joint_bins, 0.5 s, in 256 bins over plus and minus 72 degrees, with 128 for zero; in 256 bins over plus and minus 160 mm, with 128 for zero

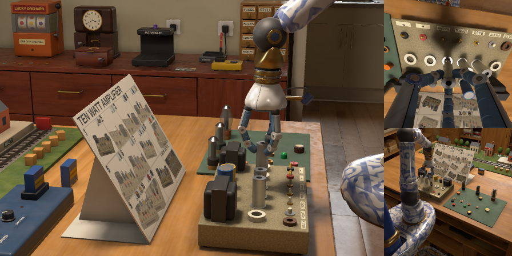R joints -23 11 -1 117 2 51 -47, 416 149 155, 2 4 -100, 38 92 4, 20, tips 0 -17 145, 16 9 146, -16 11 146. Torso joints 510. Base. Camera 341 1435 594, 17 -94 -30, -98 -18 0

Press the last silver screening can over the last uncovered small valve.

128 130 128 130 128 124 128 10 128 128 128 127 129 128 128 128 128 128 128 128 128
